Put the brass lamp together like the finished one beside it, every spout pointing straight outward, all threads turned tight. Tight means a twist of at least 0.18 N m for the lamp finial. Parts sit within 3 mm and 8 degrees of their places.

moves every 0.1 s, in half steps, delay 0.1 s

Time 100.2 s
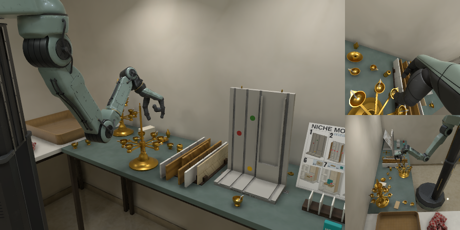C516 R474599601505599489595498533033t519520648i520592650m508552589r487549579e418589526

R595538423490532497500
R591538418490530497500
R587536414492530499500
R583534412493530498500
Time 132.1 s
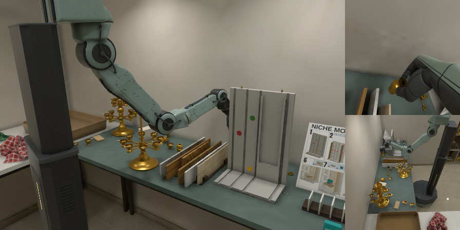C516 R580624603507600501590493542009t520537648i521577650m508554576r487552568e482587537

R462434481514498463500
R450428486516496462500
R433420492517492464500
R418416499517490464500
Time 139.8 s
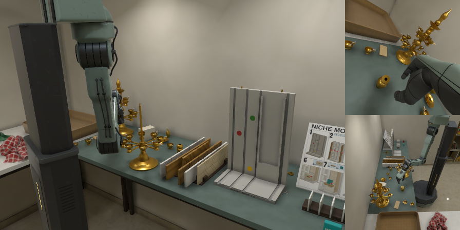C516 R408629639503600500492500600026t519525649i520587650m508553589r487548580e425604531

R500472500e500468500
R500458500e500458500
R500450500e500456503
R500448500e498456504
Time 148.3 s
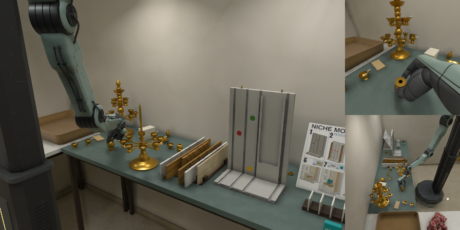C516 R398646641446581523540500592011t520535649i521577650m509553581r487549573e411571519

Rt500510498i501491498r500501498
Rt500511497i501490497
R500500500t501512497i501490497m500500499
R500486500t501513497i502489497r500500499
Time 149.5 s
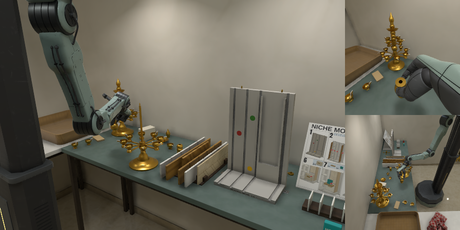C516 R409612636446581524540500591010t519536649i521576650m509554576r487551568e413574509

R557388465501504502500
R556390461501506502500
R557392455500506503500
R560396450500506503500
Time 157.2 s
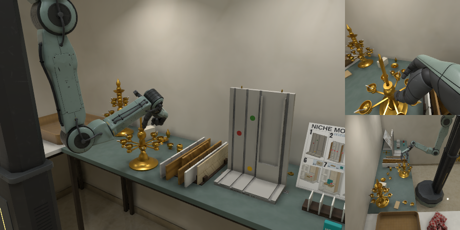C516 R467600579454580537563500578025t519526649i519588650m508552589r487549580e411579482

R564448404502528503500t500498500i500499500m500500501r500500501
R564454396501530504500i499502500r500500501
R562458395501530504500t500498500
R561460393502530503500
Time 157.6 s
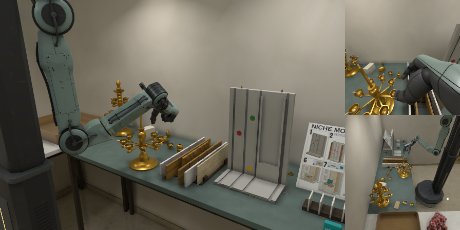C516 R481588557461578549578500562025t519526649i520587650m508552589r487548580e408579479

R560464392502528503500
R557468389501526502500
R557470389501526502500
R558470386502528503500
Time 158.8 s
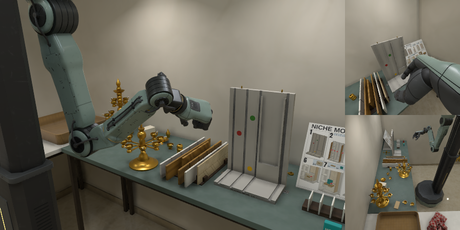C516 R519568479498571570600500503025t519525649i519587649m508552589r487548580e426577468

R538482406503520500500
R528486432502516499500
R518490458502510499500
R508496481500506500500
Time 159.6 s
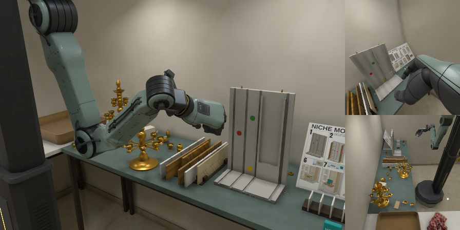C516 R525564463507570571600500490025t519525649i519587649m508552589r487548580e431574462

B508500499
R501500502 B520500498
B533500497
B543500496
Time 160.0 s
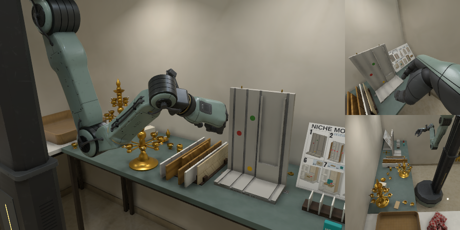C516 R528564466507569572599500490025t519525649i519587649m508552589r487548580e434574465

B549500496
B549500496
B545500495
B536500496
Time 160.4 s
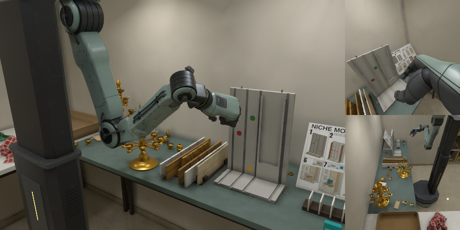C516 R542564483508570571599500489025t519525649i519587649m508552589r487548580e446574481

B525500497
B511500499
B508500502
B518500506
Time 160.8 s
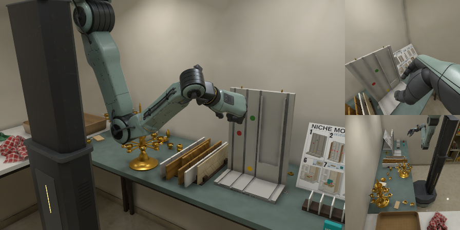C516 R548564489508570571599500488025t519525649i519587649m508552589r487548580e453574489

B532500509
B542500512
B549501514
B550501514
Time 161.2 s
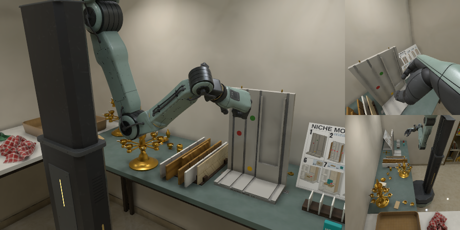C516 R556564504507570572600500491025t519525649i519587649m508552589r487548580e461574500

B545500511
B536500508
B525500508
B511500504
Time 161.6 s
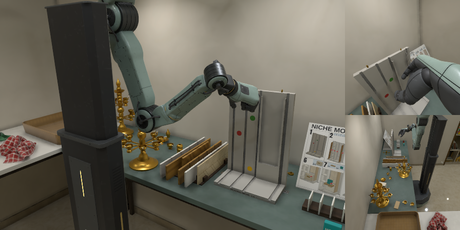C516 R567564524504570572600500494025t519525649i519587649m508552589r487548580e473574517

hold
hold
hold
hold
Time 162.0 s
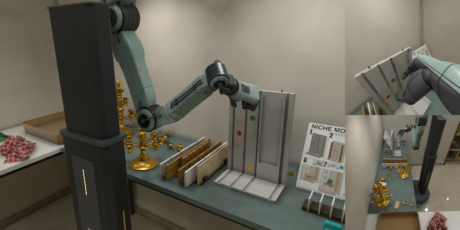C516 R568564524504570572600500495025t519525649i519587649m508552589r487548580e474574520

hold
hold
hold
hold
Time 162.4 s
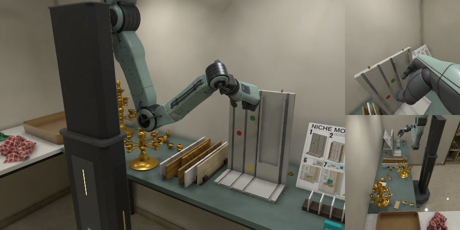C516 R568564525504570572600500495025t519525649i519587649m508552589r487548580e474574520

hold
hold
R501506502
R500516500e500516500
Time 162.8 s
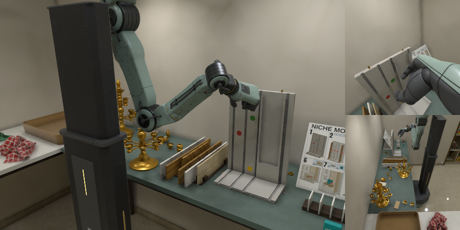C516 R568564525504570572600500495025t519525649i519587649m508552589r487548580e474574520

R500526500e502530499
R500536500e502538499
R500546500e497540502
R500550500e495542504
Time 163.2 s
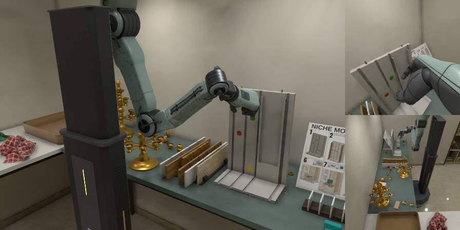C516 R568571525504570572600500495025t519525649i519587649m508552589r487548580e474580520

R498546501e497542502
R498542501e500542500
R500540500e502542499
R500540500e502540499
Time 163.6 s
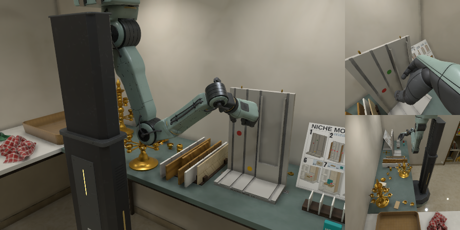C516 R568582525504570572600500495025t519525649i519587649m508552589r487548580e473589520

R500540500e500540500
R500540500e500540500
R500538500e500540500
R500538500e500540500
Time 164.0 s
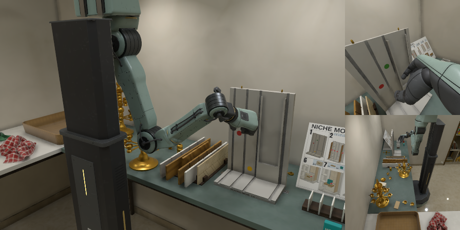C516 R568591525504570572600500495025t519525649i519587649m508552589r487548580e473598520

R500538500e500540500
R500540500e500540500
R498540501e500540500
R498540501e500540500
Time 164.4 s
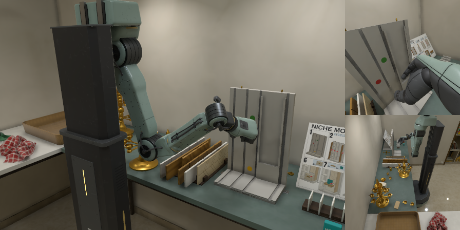C516 R568599525504570572600500495025t519525649i519587649m508552589r487548580e473607520

R500538500e500540500
R500536500e502538499
R500528500e505538496
R500516500e506528495
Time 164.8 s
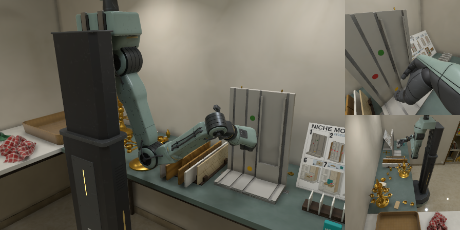C516 R568608525504570572600500495025t519525649i519587649m508552589r487548580e473616520

hold
hold
hold
hold
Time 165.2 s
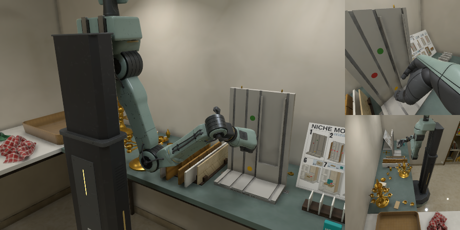C516 R568609525504570572600500495025t519525649i519587649m508552589r487548580e474619520

R500502500
R498500497
R489494483500502500500
R481482466500506500500
R474466447498512501500
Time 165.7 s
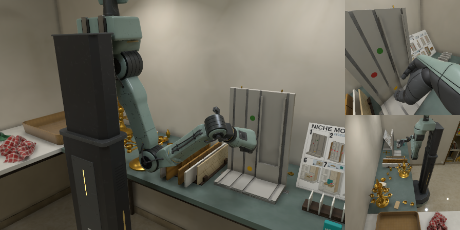C516 R567608523504570572600500494025t519525649i519587649m508552589r487548580e474619519

R474450431497518500500
R486430427497528500500
R505412435498536501500
R529400462501538502500
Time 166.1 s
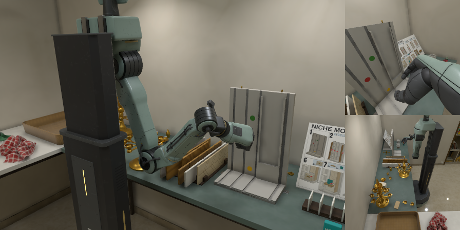C516 R563595508518571568597500475025t519525649i519587649m508552589r487548580e477617511

R549396494504540499500
R559398523508536497500
R561402541511534494500
R560406554511530491500
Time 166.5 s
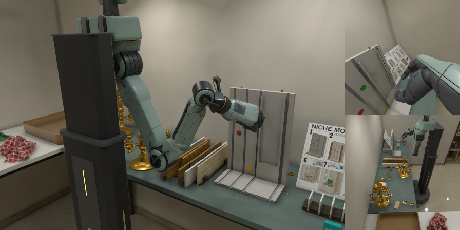C516 R573575506535568564588501452025t519525649i519587649m508552589r487548580e488612508

R558412564511526489500
R556416571513524487500
R552422576513524487500
R549430578513522487500
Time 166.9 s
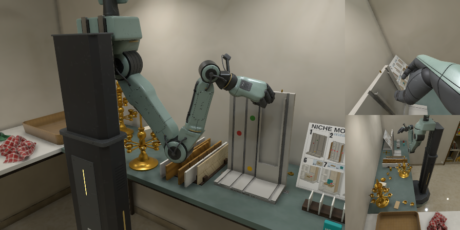C516 R587555519553559561576500435025t519525649i519587649m508552589r487548580e504605513

R546436584513520487500
R545438589513520484500
R545442597513520484500
R545452599510520484500
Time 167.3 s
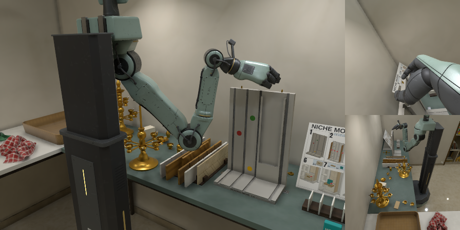C516 R598539537568547556564500423025t519525649i519587649m508552589r487548580e515599529

R542466602510520484500
R538484600509522485500
R536502594506524488500
R535528587504526492500
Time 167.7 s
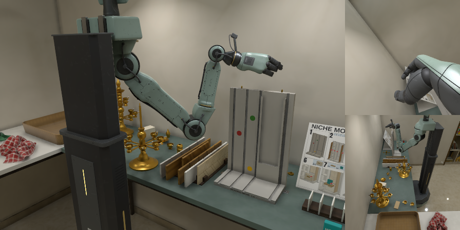C516 R608531559580535548551500414025t519525649i519587649m508552589r487548580e517596551

R532558576502528499500
R527590557498528504500
R524610537496528511500
R520618520495526517500
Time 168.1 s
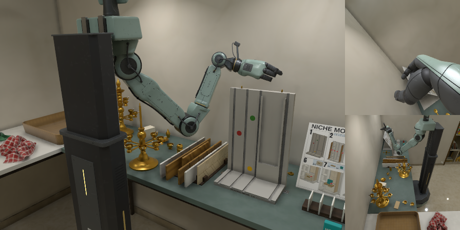C516 R617546576589535529531500405025t520525649i519587649m508552589r487548580e508599566

R518620506496524518500
R516622495495522519500
R514622489496518521500
R513618484497518522500
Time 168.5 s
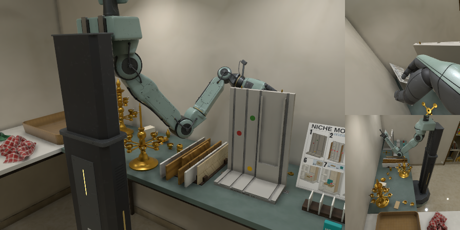C516 R620570576588546513515500401025t520525649i519587649m508552589r487548580e505601567

R512618480499518524500
R511618479500516523500
R511618476500516523500
R511618476499514521500
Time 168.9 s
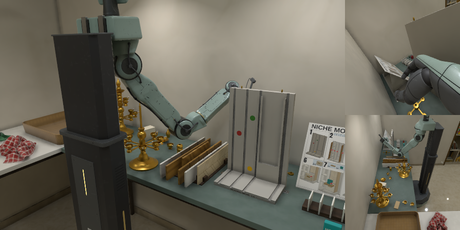C516 R623601571579562500500500400025t520525649i519587649m508552589r487548580e505602565

R511618476500512520500
R510620477502512519500
R508616478501512517500
R505604481501508514500
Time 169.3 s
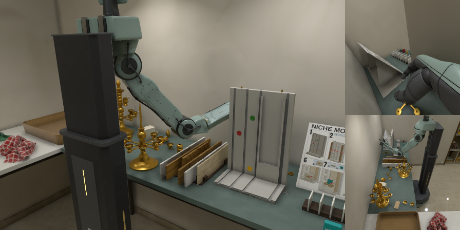C516 R625625566570571494491500400025t520525649i519587649m508552589r487548580e508600564

R503586488503504510500
R501564494502502506500
R500540497
R500518500
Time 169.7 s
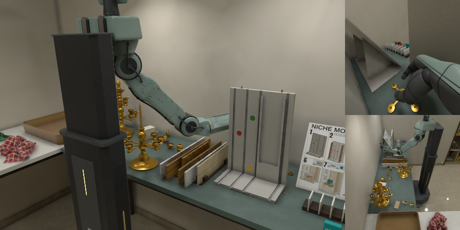C516 R626644563564576491486500401025t520525649i519587649m508552589r487548580e512597564

hold
hold
hold
R500510500
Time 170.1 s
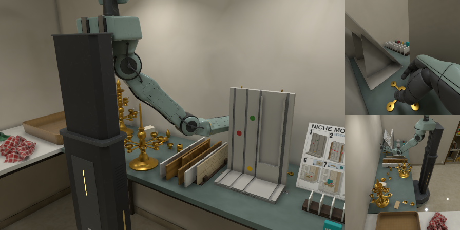C516 R626647563564577491486500401025t520525649i519587649m508552589r487548580e512597564

R500522500
R500532500
R499536498t500501500
R500532500t500503500i500499500
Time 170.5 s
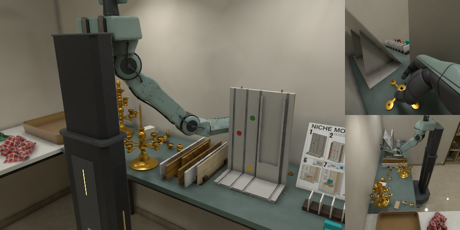C516 R626651563564577491486500401025t520525649i519587649m508552589r487548580e513596564

R500524500t501511498i502491499m500500498r500500498
R498514501t500502500i500498500m500501500r499500500
R498506501t500503500i500497500m500500501r500500501
R500502500t499495501i500496501r500500501
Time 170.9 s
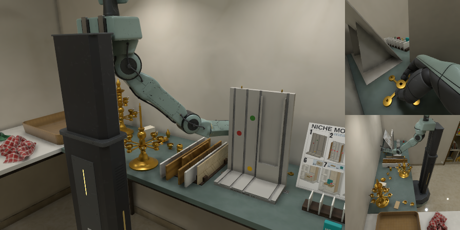C516 R626657563564577491486500401016t520532648i521582649m508552588r487548579e514595565

Ri501491501
Ri501490500
Rt501511498i501493498m500500499r500500499
Rt502526494i503482493m500500496r500500496
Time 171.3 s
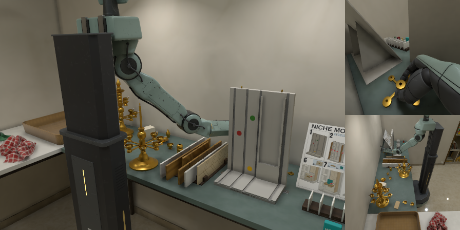C516 R626657563564577491486500401018t519528649i521577650m508552590r487548580e514595565

Rt504540486i505471486
Rt504537486i506467485m500500496r500500496
Rt504538485i506464483m500500496r500500497
R500496500t504537486m500500496r500500497
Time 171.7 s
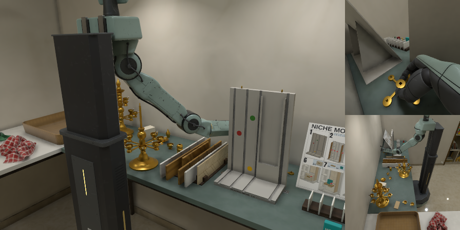C516 R626657563564577491486500401012t520533648i523577650m508552586r487549576e514595565

R500482500m500500496r500500497
R499462498i507464484m500500496r500501497
R498432501
R498406501t505538485m500500496r500501497
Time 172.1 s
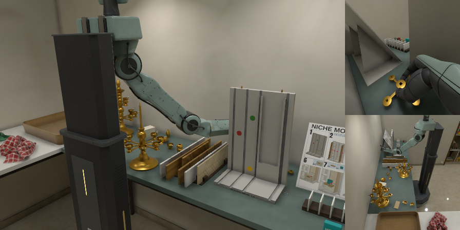C516 R626653563564577491486500401012t519533648i521576649m508552581r487549572e513596564

R498388504500500497500
R498378507498498494500m500501497r500501497
R497372510497496492500
R494372512498494491500
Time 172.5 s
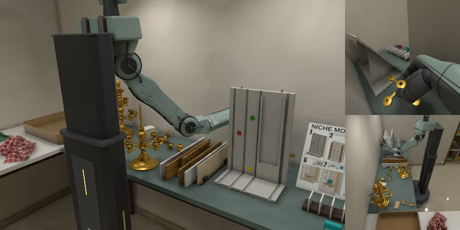C516 R625630564565575492487500401012t519533648i521576649m508553577r487550569e511598564

R494372515499494488500m500501499r500501499
R492372516499494486500
R491372515499492486500
R490376516498490484500
